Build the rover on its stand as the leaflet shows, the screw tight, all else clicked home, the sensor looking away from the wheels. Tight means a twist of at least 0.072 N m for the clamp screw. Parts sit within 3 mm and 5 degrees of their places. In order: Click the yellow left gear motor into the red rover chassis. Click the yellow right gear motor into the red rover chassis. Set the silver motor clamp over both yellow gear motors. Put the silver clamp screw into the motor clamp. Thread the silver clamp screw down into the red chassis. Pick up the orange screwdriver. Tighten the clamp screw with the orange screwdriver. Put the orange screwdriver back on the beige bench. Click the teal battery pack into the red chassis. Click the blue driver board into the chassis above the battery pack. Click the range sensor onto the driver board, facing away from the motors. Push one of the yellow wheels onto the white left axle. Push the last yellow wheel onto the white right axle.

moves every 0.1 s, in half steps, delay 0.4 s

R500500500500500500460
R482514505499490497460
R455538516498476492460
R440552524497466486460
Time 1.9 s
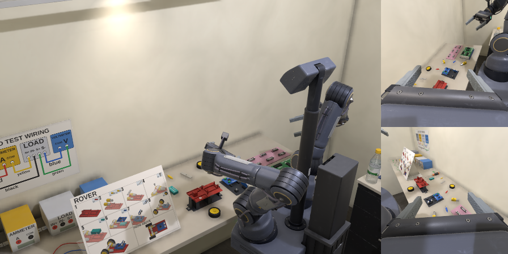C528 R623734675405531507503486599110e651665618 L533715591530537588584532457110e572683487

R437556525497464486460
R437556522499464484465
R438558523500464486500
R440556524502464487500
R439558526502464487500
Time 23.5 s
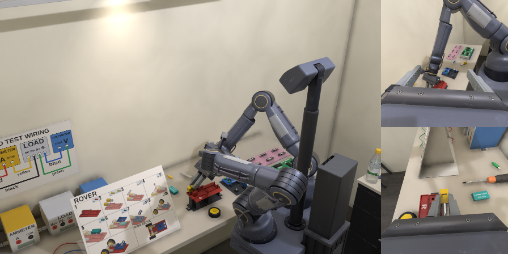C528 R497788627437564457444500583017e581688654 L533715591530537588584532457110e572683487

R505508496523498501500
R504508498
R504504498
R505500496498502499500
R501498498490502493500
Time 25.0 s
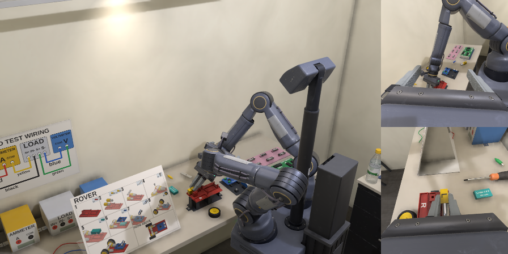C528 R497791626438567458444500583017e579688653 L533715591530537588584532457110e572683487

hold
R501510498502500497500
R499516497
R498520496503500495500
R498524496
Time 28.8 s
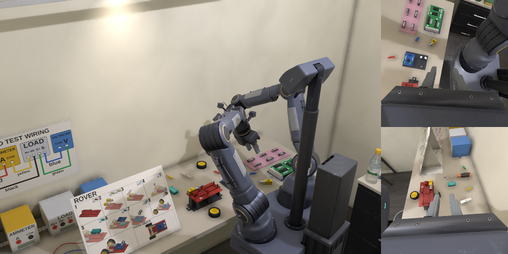C528 R524742673437564457444500583022e613671650 L572740628544588518560486421038e513672552

L534582553511528488500e480580600
L533588551513530487500
L528588551515528489500
L527592550518528488500
L523592547520528489500
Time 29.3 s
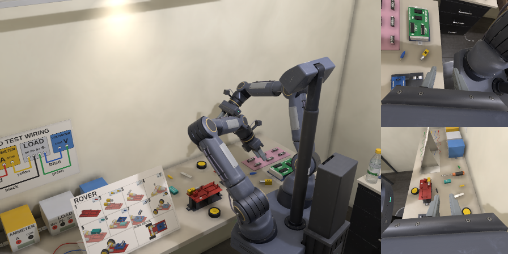C528 R530734683437564457444500583022e614671651 L584761644556583503536480409038e507690584

L522592546518526491500e501602559
L522594546520526492500e508610556
L515568532516518494500e508576534
L507530512508508496500
R501496496 L500502500
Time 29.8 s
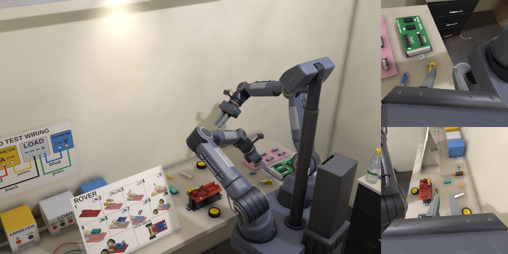C528 R529734683437564457444500583022e614671651 L592786658564577499508491401038e507715604

L499498497
hold
hold
hold
R498498496 L499496497
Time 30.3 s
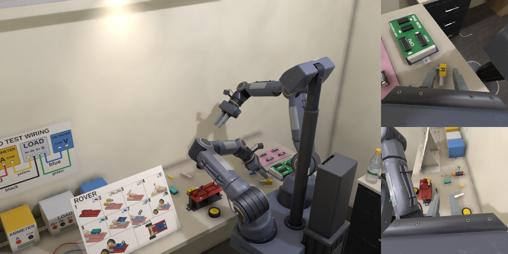C528 R530734683437564457444500583022e614671651 L594797663567574497496500400038e508726609

L501494496
L501496496
R501500496
hold
L501506498
L509530501502500501500
L515550503
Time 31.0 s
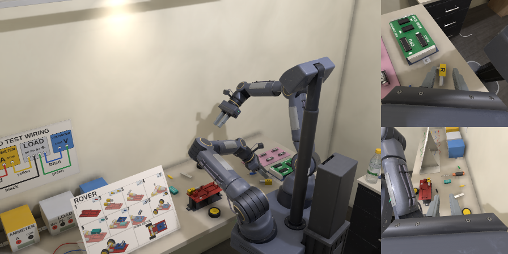C528 R529734683437564457444500583022e614671651 L595797663567574498497500400038e508725609

L512550501502498501500
L504538498
L499520497
hold
hold
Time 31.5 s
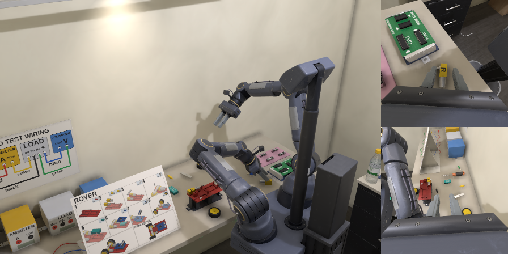C528 R529734683437564457444500583022e614671651 L597804664567574498497500400038e510729611

L501498498500500500462
hold
hold
hold
hold
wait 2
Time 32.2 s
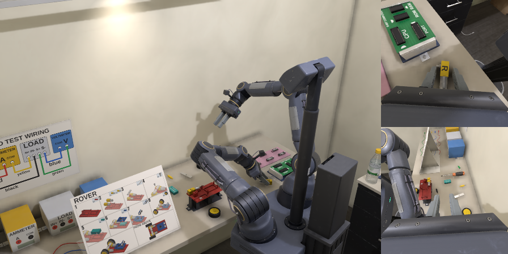C528 R529734683437564457444500583022e614671651 L597808664567575499498500400038e510731612

L499488497
L499470497
L493458493503506502500e492478490
L481458485507514507500e489472485
L466466479509522511500
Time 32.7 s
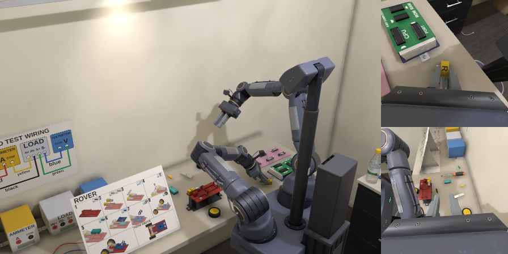C528 R529734683437564457444500583022e614671651 L597808664567575499498500400018e510731612

L459474475513530513500
L456478472513534516500
L456480472513532516500
L456482472511532515500
L454482471511534515500
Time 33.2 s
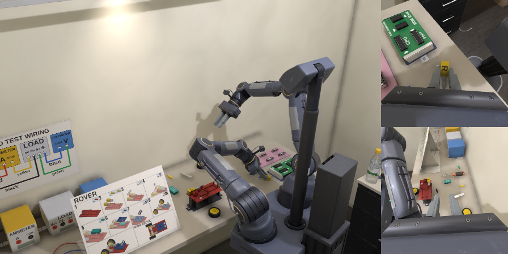C528 R529734682437564457444500583022e614671651 L592799661562579495486505401018e508723608

L456482472510534514500e490482483
L456484472510534514500e489486485
L456484472508534513500
L456484472508536513500
L456486472505536513500
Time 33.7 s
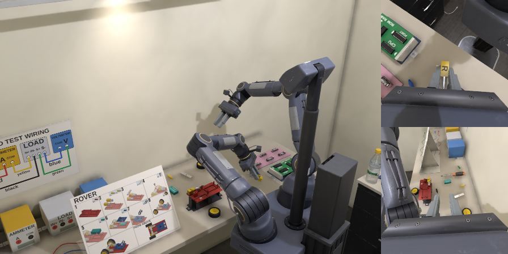C528 R529734683437564457444500583022e614671651 L580794654547587488455512412018e506715603

L454486471504536512500
L456486472504534512500
L456486472502536511500
L454488471502538511500e492492487
L456488472500536510500e492494487
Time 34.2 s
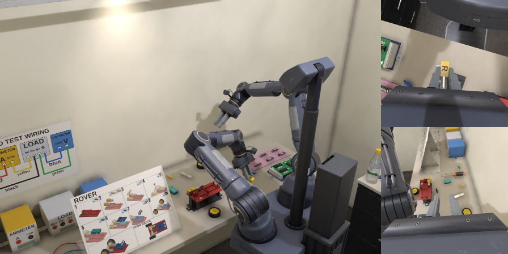C528 R529734682437564457444500583022e614671651 L568790647531593481427511432018e504710599

L456488472500536510500e493492488
L456490472498536511500
L453490473496538509500
L455490474496536509500
L456490472494536508500
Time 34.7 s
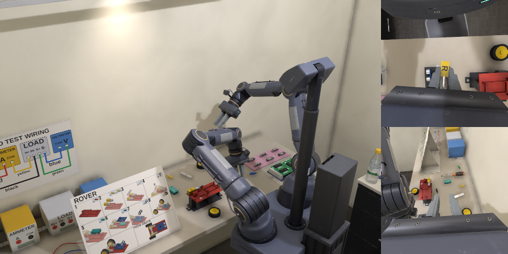C528 R529734682437564457444500583022e614671651 L555787641514596475408503460018e502707595

L456492472493536510500
L455494474492536509500e492498490
L453494473492538509500e491500489
L456494472490536508500e491498489
L456492472488536507500e492496490
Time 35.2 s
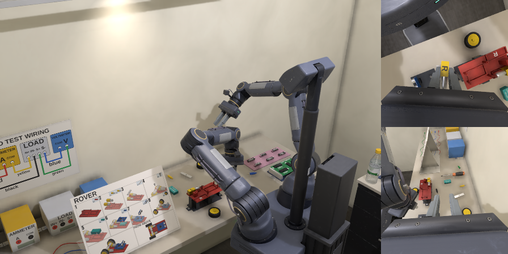C528 R529734682437564457444500583022e614671651 L543785634497595470400495493018e501704592

L456494472488534507500e492498490
L455496474488534507500
L456496475486534507500
L455496474484534506500
L456498472484534506500
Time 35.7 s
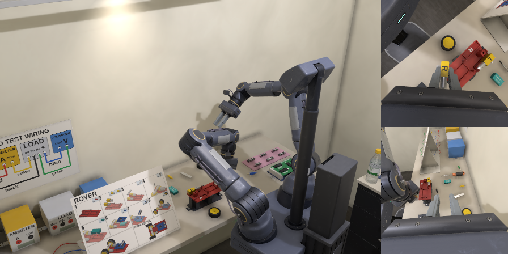C528 R529734682437564457444500583022e614671651 L532783628481592466404489525018e499703589

L456498472482532505500
L458498476481532506500e506486495
L458500476481532506500e509482494
L463502477482528505500
L466504479485524504500
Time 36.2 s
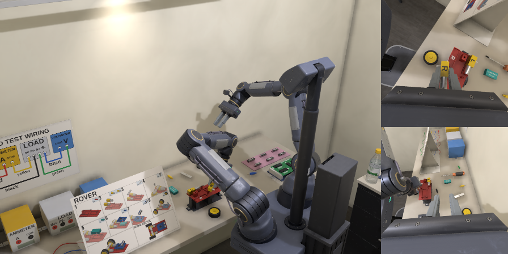C528 R529734682437564457444500583022e614671651 L520783621464585462417490555018e497702586

L472516484488518504500
L482532488492514502500
L491530492494508501500
L498514496
hold
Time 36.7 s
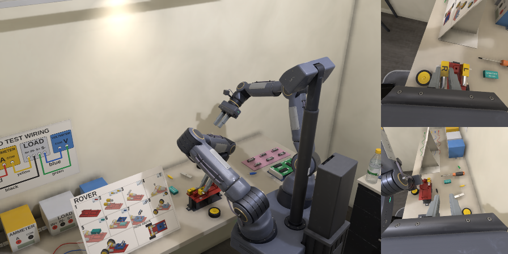C528 R529734682437564457444500583022e614671651 L508784615449576460437498578018e497700584

hold
L501500498501500498500
L499502502496502485500
L499506504492506473500
L499508502495504479500
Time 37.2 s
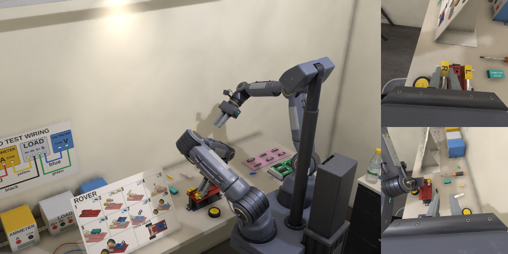C528 R529734682437564457444500583022e614671651 L506789614446574460441500581018e497703586

L501508498498502492500
L499504502
L498500503502500501500
L500500500512498508500e499500497
L502500497519498515500
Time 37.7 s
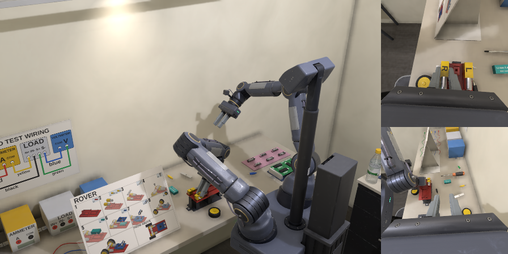C528 R529734682437564457444500583022e614671651 L506790614455579459444511582018e494704583

L503500495511500515500
L502502497502500511500
L498502496495500507500
L495502494
L498502496498500503500
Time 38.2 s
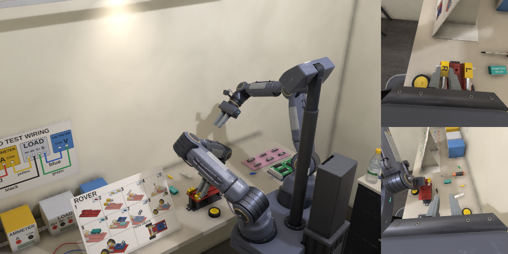C528 R529734682437564457444500583022e614671651 L506791615449579465443500582018e494703583

L501502496498500506500
L502502497
L501504498
hold
hold
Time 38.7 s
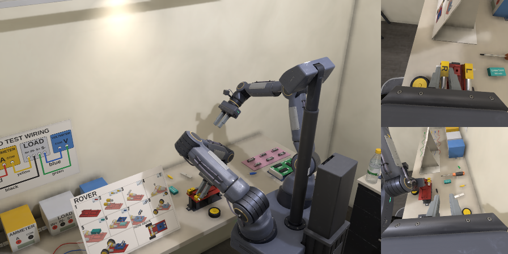C528 R529734682437564457444500583022e614671651 L505792614445575463443499582018e496704586

hold
L499510497
L498516496502500497500
L495522494
L493526493
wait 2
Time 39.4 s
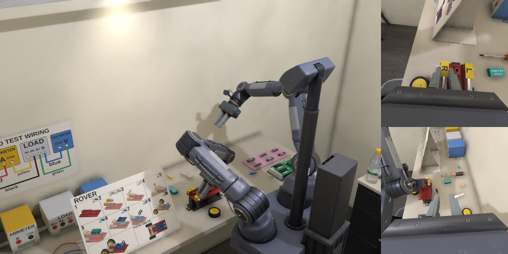C528 R529734682437564457444500583022e614671651 L505792614445574463443499582018e496705587

L496514495499500497500
L501502496498500499510
L501500496498500499505
hold
L501498496501500498500
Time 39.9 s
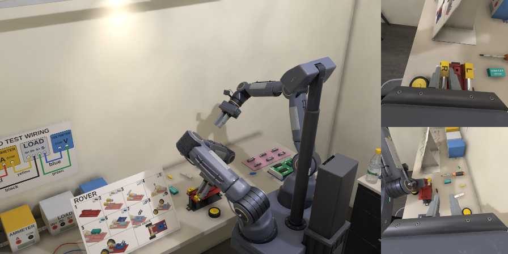C528 R530734682437564457444500583022e614671651 L505792614444574463443499582018e496705587

L501498498
hold
hold
hold
hold
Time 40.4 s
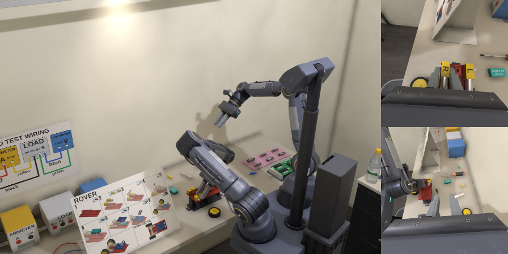C528 R529734682437564457444500583022e614671651 L505792614445575462443500582023e496704587

hold
L501500498
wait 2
R479534498502496501540 L501478498e498494492
R457568500502490501540 L499454502500502500500e501480481
R447584500500488500540 L484440509501508498500
R447582500500490500540 L469434517502516494500
R450582499500490500540 L453434526503524492500
R448584498500488500540 L442438535504532491500
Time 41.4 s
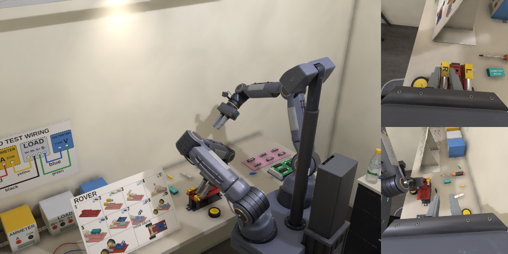C528 R525741683438564455441500581022e609674654 L505787615445575463444500583023e496702585

R450582499500490500540e431560530 L440446534503536488500
R450584499500490500529 L444450532504536491500e485484444
R448584498502488501500 L449454528506536492500
R448586501502490501500 L453460523505538493500
R448582501502490501500 L459462518503538495500
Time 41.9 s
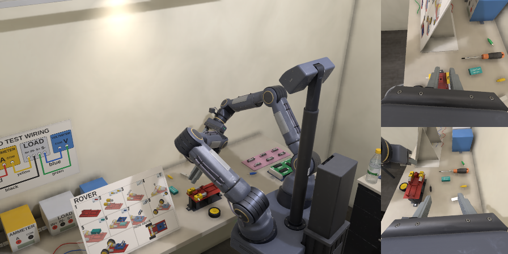C528 R510764683444564448433501574062e592688664 L493771622444580478465502594023e495693571

R450584502500490500500 L464466514503538495500
R448584501500490500500 L469472510505538496500
R453578502500490500500 L472478505505536496500
R471548500 L478480500506536499500e496496446
L482484498506538502500
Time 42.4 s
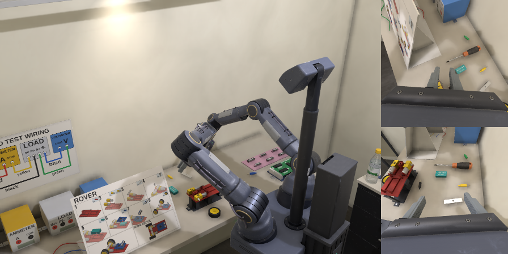C528 R498784684449564443426500567091e579705669 L482761628445584497495500600023e493689559

R501496498 L487488491506538502500
R504498498502500501500 L489492488506538502500
L493496486506536502500
L498502482507536505500
L503506478507536507500
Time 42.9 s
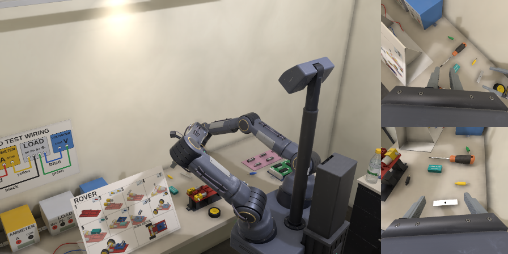C528 R490798684452564440422501563091e570725672 L475756629450584521532495595023e494686541

L506508473507536507500e517496439
L510512468509536508500e521496437
L514516461509534508500e529494440
R501498498 L521522459509534511500
L526526455511534512500
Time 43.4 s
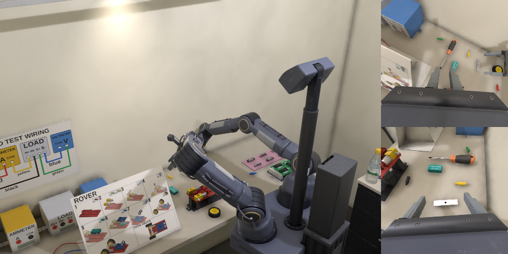C528 R490798684452565440422500563091e570724672 L474757624457580542562493578023e498684525

L530532448510534514500
L534536443510534514500e530506445
L538540441511534512500e504540423
L538540441511530512500e493566408
L525522464506518509500e494550438
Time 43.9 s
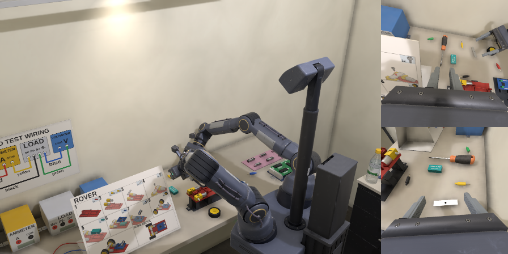C528 R489798684452565440422500563091e570725672 L478763614464572559582494556023e506681513

L512508486e499520477
L503500499e499500502
L500500500500500500500e499498504
Le499498502
hold
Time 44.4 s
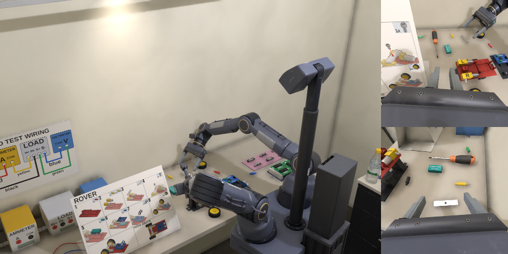C528 R489798683452565441422500563091e570725672 L486771601474564572594500535023e510690494

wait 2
R503498502 L503498499
R505498503 L504496501
hold
L503498499
hold
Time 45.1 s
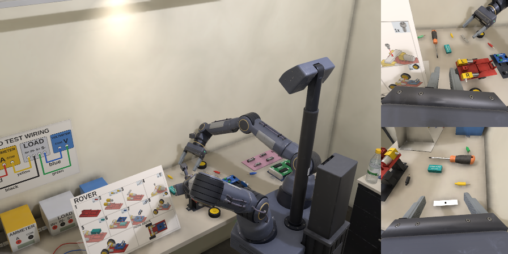C528 R489798684452565440422500563091e570725672 L486772601474564572594500534023e510690494

hold
R494524491499502502500
R490550483
R493554486
R498536496
R503518499
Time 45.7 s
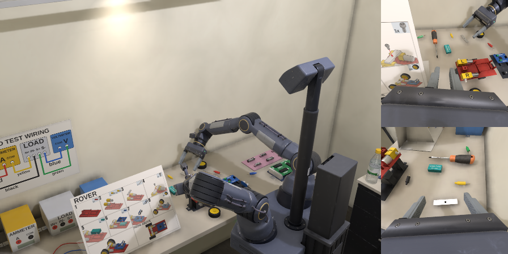C528 R489799684452564441422500563091e570726672 L486771601474564572594500534023e510690495

hold
R503498499
hold
R503498499500500500460
R502498501500500500460
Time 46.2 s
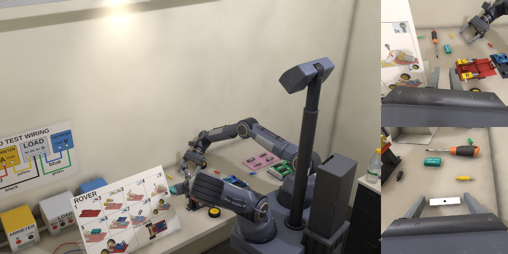C528 R488808682451564440423500563091e568732672 L486771602474564572594500534023e510690495

R502498501500500500460
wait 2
R503498499500500500460
R503498499500500500490
R503498499500500500490
R501496498500500500490
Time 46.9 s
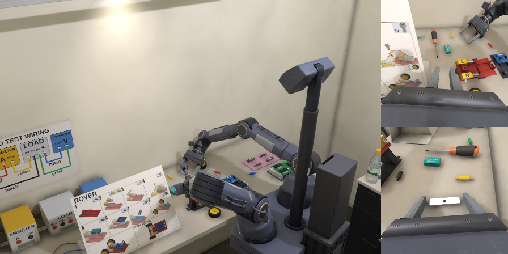C528 R488808682451564441423500563080e568732672 L486771602474564572594500534023e510690494

R501480498
R503462495
R506446477500502500500
R510440454500506500500
R514436430500508500500
R518442418500510500500e523396460
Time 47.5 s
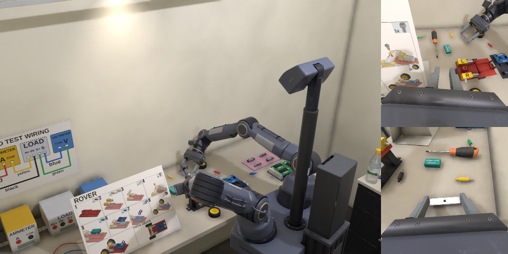C528 R488806682451564441423500563073e568731672 L486771602474564572594500534023e510690495

R519446409500510500500e524402454
R521454405500510500500
R520458403500512500500
R520464400500512500500
R520472400498512499500
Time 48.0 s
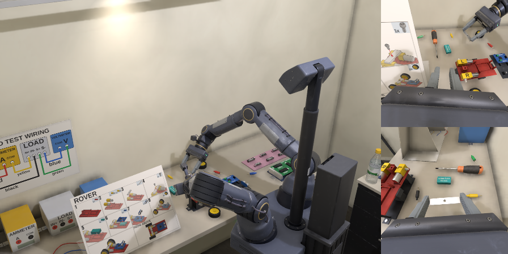C528 R491790664447564445428500570073e574703663 L486771601474564572594500534023e510690494

R521478398498512499500
R521486395500512500500
R521496398500512500500
R518512420500510500500
R514520444500506500500e494508508
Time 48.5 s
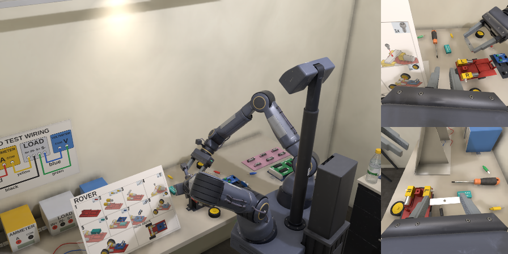C528 R496781637441564451437500577073e582686653 L486771601474564572594500534023e510690495

R509516472e493510507
Re496504502
hold
hold
R500504500499500502500
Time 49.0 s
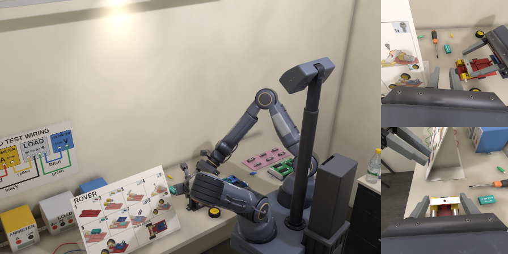C528 R499784619437564456443500582073e584684652 L486771601474564572594500534023e510690495

R498508499
R500510500
R503510499
R503510499
R503510499
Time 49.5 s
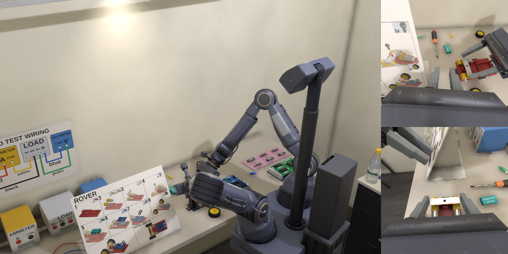C528 R499785619437564456443500582073e583685653 L486771601474564572594500534023e510690495

hold
hold
R503502499
R506500499
hold
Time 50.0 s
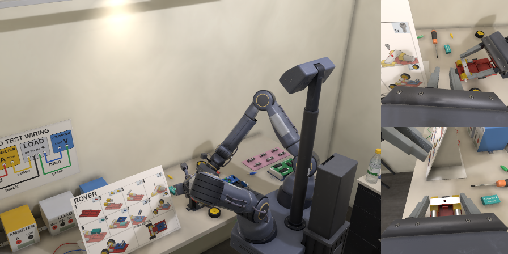C528 R499787618437563455442500582073e582687655 L486771601474564572594500534023e510690494

R506500502
R504502505
R501502506
R497498501
R498498499
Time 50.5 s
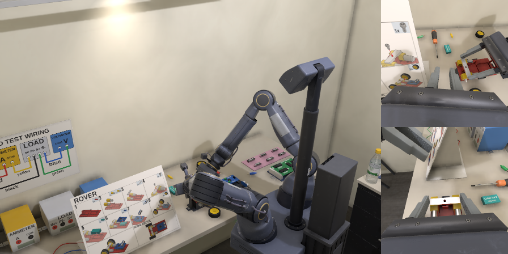C528 R499787618437564456442500582073e582687655 L486771601474564572594500534023e510690495

R499498497
R499500494
R500500493
R502500494499500502500
R503498495
